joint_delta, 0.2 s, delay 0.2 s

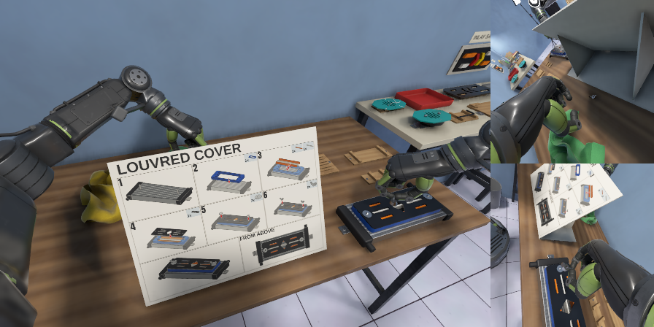R joints 78 44 -68 72 112 -79 -61, 543 -197 121, 1 6 -100, 7 100 7, 0, tips 18 38 106, 20 51 108, 6 45 63, -10 42 56, -22 42 51. L joints 82 52 -71 64 120 -88 -73, 532 304 138, -1 -9 -100, -8 99 -9, 12, tips 17 -27 107, 18 -66 108, 6 -43 74, -10 -40 66, -21 -39 59. Torso joints 329. Base. Camera 104 27 528, 73 21 -64, 28 -96 0

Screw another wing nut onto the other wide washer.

R500500500498500499498500t502517489i503483487m500500500r500500500l500500500 L500500500501499501501501t500500500i500501500m500500500r500500500l501501499 B495517467
